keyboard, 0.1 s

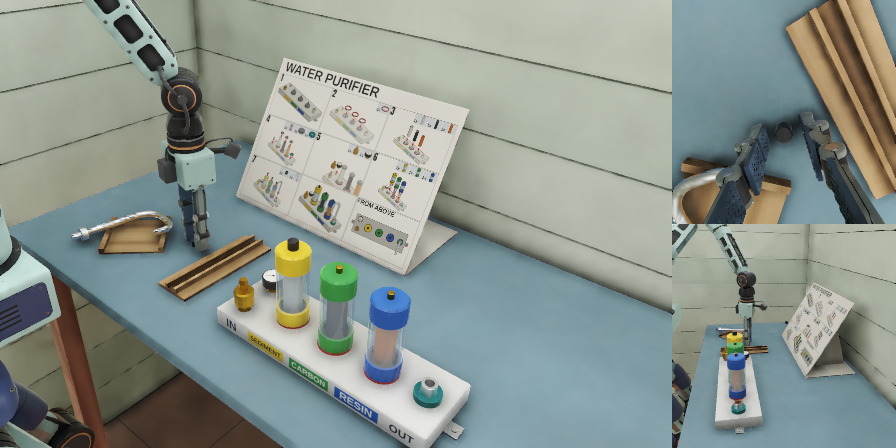R -241 607 937, 0 100 0, 60 0 -80, 35. Base. Camera 1471, 2 52 85, 100 -4 0

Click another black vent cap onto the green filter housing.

> x27
